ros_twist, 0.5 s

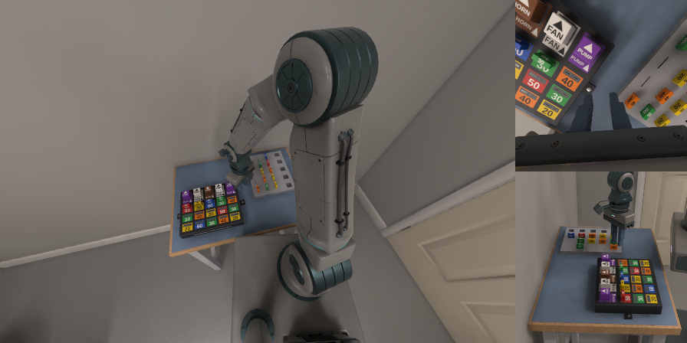R 371 193 96, 0 1 -100, 79 -61 0, 23. Camera -4 147 710, 59 -3 -81, -5 -100 0

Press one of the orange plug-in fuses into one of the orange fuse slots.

twist: {linear: {x: 0.037, y: -0.109, z: -0.048}, angular: {x: 0.00, y: 0.00, z: -1.16}}
gripper: {position: 0.023}
